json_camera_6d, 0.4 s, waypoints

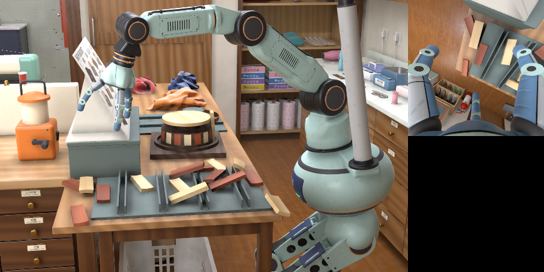R -265 -57 1516, -30 92 27, 95 30 3, 142, tips 0 -79 146, 69 39 147, -69 39 147. Base. Camera 633, 0 -95 -30
{"arm": {"position": [-0.265, -0.057, 1.516], "rotation": [0.052, -0.267, 0.962, 0.954, 0.298, 0.031], "gripper": 0.142, "thumb": [0.000, -0.079, 0.146], "index": [0.069, 0.039, 0.147], "middle": [-0.069, 0.039, 0.147]}, "base": [0.000, 0.000, 0.000]}

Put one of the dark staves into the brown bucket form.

{"arm": {"position": [-0.308, 0.019, 1.486], "rotation": [-0.175, -0.289, 0.941, 0.907, 0.324, 0.268], "gripper": 0.142, "thumb": [0.000, -0.079, 0.146], "index": [0.069, 0.040, 0.147], "middle": [-0.069, 0.039, 0.147]}, "base": [0.000, 0.000, 0.000]}
